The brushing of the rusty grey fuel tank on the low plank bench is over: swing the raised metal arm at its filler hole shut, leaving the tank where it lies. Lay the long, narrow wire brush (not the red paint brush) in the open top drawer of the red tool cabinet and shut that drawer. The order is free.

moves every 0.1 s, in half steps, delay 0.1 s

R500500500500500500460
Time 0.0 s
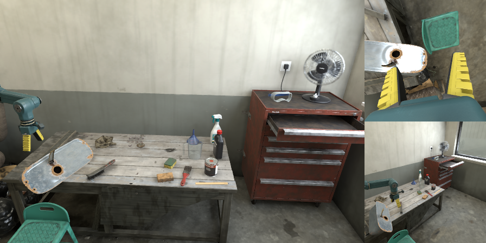C524 R300664536500600500497500400092e235593571

R497500505500496500460
R493498514500492500460
R488498530500484500460
R481498544500474500460
R476498555500470500460
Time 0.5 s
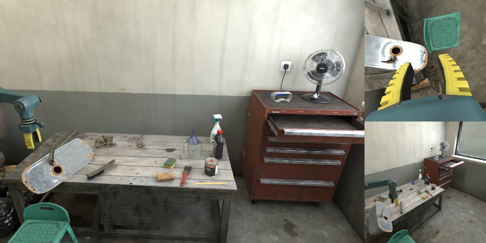C524 R298664541500600500506500400046e232592571

R474498559500468500461
R474498559502466501500
R474498559502464501500
R473498560503464499500
R473498560503466499500
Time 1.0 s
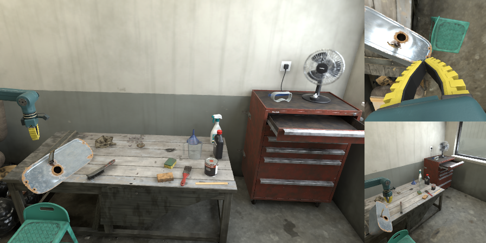C524 R291663557500600499538499407000e220590568

R473498560502466501500
R473498560500466500500
R473498560500466500500
R473498560502466501500
R475498561502466501500
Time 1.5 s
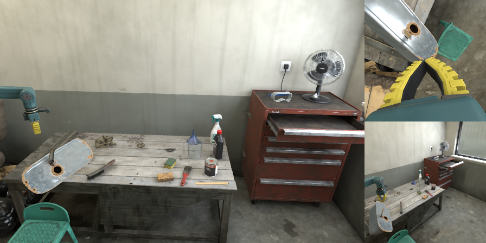C524 R284662574500600499566499425000e213587557

R473498560502466501500
R475498561502466501500
R475498561502466501500
R477498558502468501500
R478498551504472502500
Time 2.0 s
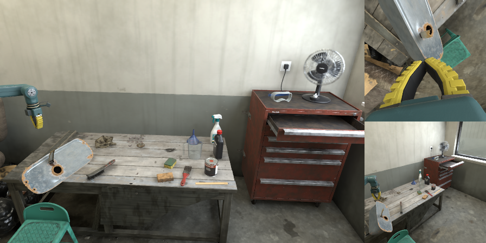C524 R277662590500600499587499450000e219586545

R485498540504478502500
R491500524502486501500
R494500513
hold
hold
